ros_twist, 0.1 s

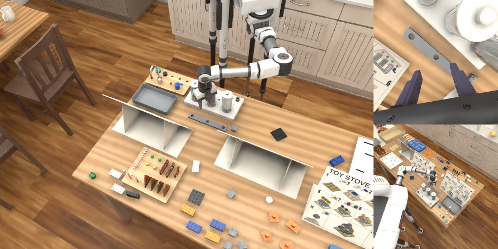R 560 -380 989, -1 0 -100, -25 97 0, 50. Base. Camera 1521 -589 2249, -56 6 -82, 21 97 -8

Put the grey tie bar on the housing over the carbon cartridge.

twist: {linear: {x: 0.050, y: 0.010, z: -0.142}, angular: {x: 0.01, y: 0.01, z: 1.37}}
gripper: {position: 0.050}
cmd_vel: {linear: {x: 0.000, y: 0.000}, angular: {z: 0.00}}
